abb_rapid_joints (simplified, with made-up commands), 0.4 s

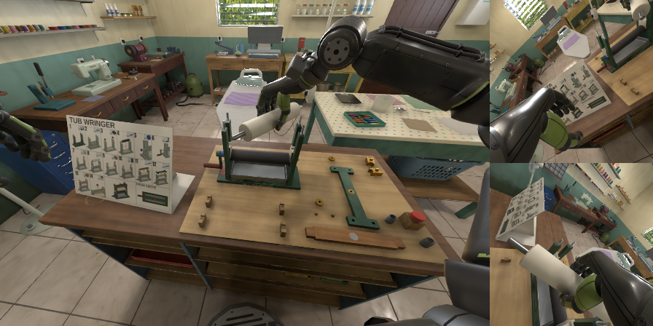R joints 120 48 -96 99 100 -63 18, 514 -144 305, 6 4 -100, 80 59 8, 39, tips 16 19 125, 21 72 126, 4 73 126, -13 74 122, -27 74 109. L joints 82 74 -27 118 97 -107 28, 353 329 342, 0 0 -100, -97 26 0, 44, tips 15 -18 124, 21 -76 126, 4 -77 125, -13 -77 122, -28 -79 109. Torso joints 432. Base. Head -8 42. Camera 106 -12 528, 73 -11 -67, -14 -99 0
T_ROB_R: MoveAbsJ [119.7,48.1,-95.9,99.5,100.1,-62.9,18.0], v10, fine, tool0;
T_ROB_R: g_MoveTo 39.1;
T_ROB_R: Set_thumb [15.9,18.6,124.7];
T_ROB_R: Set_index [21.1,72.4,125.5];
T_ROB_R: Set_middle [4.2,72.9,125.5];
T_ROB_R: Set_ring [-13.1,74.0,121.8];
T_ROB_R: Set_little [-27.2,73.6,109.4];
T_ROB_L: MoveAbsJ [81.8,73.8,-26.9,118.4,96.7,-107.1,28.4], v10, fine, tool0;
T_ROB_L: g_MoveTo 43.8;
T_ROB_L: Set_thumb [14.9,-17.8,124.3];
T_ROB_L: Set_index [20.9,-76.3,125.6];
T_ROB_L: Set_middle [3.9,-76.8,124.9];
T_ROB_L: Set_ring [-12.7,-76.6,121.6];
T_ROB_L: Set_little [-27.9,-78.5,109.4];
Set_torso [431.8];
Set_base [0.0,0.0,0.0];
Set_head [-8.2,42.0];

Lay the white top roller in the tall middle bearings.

T_ROB_R: MoveAbsJ [124.2,35.7,-103.3,92.5,86.7,-71.8,54.0], v150, fine, tool0;
T_ROB_R: g_MoveTo 24.1;
T_ROB_R: Set_thumb [15.0,42.6,118.7];
T_ROB_R: Set_index [20.3,59.4,122.5];
T_ROB_R: Set_middle [4.5,65.7,123.4];
T_ROB_R: Set_ring [-12.4,71.2,120.7];
T_ROB_R: Set_little [-26.4,72.6,109.4];
T_ROB_L: MoveAbsJ [81.6,74.1,-26.8,118.5,96.9,-106.9,28.4], v10, fine, tool0;
T_ROB_L: Set_thumb [15.0,-17.6,124.3];
T_ROB_L: Set_ring [-12.6,-76.7,121.6];
T_ROB_L: Set_little [-27.9,-78.7,109.4];
Set_torso [432.7];
Set_head [-8.1,42.0];
